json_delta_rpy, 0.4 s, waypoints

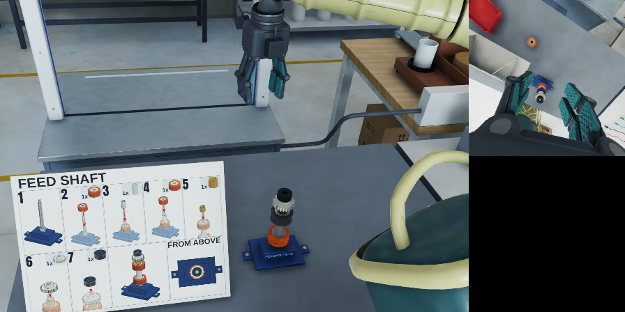R 653 -275 382, 0 0 -100, -27 -96 0, 62. Base. Camera 42 306 850, 60 -51 -61, -62 -78 4

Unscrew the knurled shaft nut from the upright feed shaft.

{"arm": {"position": {"x": -63.9, "y": 11.5, "z": -47.6}, "rotation": {"roll": 0.1, "pitch": 0.0, "yaw": -38.9}, "grip": 0.50}, "base": {"forward": 0.2, "left": 0.0, "turn_left": 0.0}}
